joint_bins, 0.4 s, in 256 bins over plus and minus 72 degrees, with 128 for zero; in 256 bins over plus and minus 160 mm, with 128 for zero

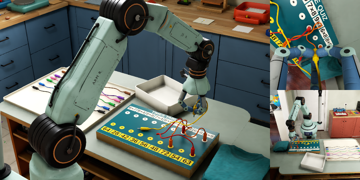R joints 17 26 92 4 53 40, 490 -148 949, 0 1 -100, 51 -86 -1, 7, tips 0 -11 132, 11 5 133, -11 6 132. Torso joints 248. Base. Camera -538 -620 1669, 71 51 -49, 57 -82 -2

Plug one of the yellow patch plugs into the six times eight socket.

128 134 131 129 119 127 0 128 128 128 128 128 128 128 128 128 128 128 128 128
